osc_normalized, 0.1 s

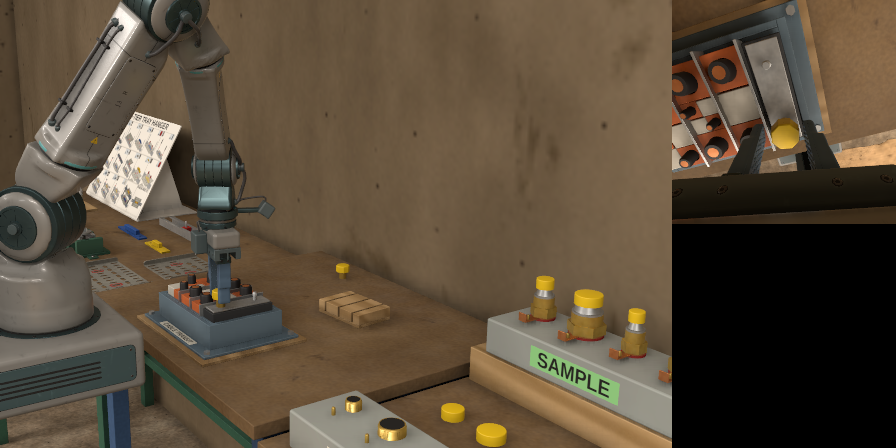R 371 28 102, 0 -1 -100, -17 -98 1, 40. Base. Camera -293 -1347 629, 53 81 -26, 84 -55 1

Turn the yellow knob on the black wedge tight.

[-0.003, -0.002, 0.000, -0.001, -0.001, 0.008, 0.63, 0.000, 0.000, 0.000]
